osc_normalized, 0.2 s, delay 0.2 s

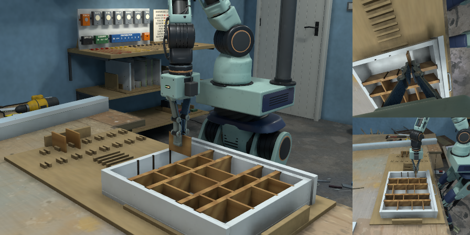R 393 99 903, 0 0 -100, -100 2 0, 5. Base. Camera 1201 867 1268, -69 -67 -26, -70 72 1

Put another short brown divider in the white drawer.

[0.001, 0.002, -0.007, 0.000, 0.000, 0.000, 1.00, 0.000, 0.000, 0.000]
